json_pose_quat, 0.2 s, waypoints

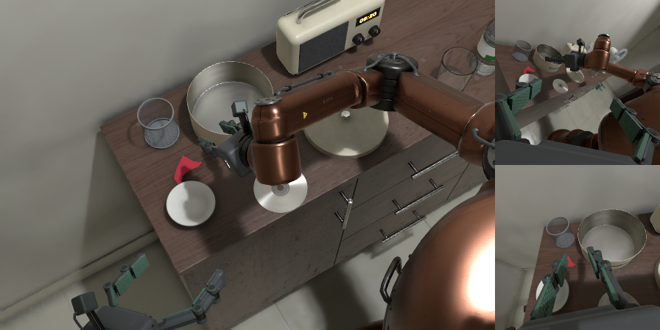R 593 -308 154, 59 -43 -68, -57 -82 2, 45. L 533 23 338, -23 -89 -39, -92 7 38, 138. Camera 322 265 1255, 16 -42 -89, -96 -27 -4
{"right": {"position": [0.593, -0.308, 0.154], "rotation": [0.129, 0.876, -0.272, 0.376], "gripper": 0.045}, "left": {"position": [0.533, 0.023, 0.338], "rotation": [0.499, 0.640, -0.533, 0.238], "gripper": 0.138}}

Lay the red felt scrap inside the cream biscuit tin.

{"right": {"position": [0.639, -0.283, 0.106], "rotation": [0.142, 0.859, -0.351, 0.345]}, "left": {"position": [0.532, 0.023, 0.338]}}
